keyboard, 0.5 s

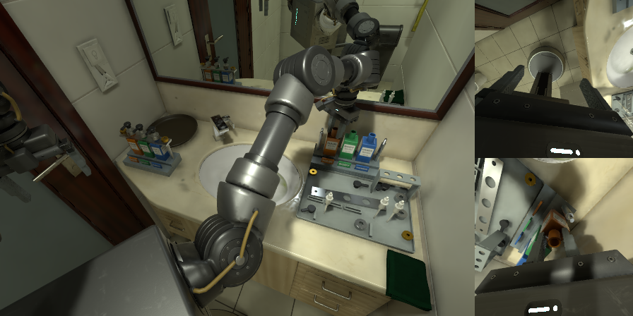R 312 548 649, 0 100 1, -46 0 89, 32. L -425 347 305, 0 100 0, 84 0 55, 110. Base. Camera 690, -6 71 70, 100 9 0

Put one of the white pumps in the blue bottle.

R> d1 r63 s3
